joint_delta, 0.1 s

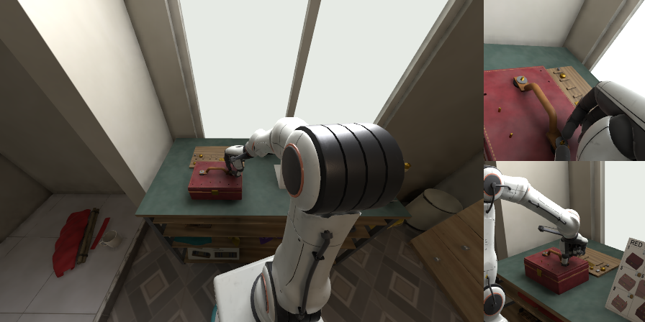R joints 12 3 124 43 34 -74, 582 8 107, -1 14 -99, 96 26 3, 4, tips 24 48 154, 26 83 157, 9 63 96, -14 59 85, -30 58 77. Torso joints 496. Base. Camera 20 131 709, 70 -22 -67, -30 -95 0

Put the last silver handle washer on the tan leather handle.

R500501501501499499501t500499500i500501500m500500500r500500500l501500500
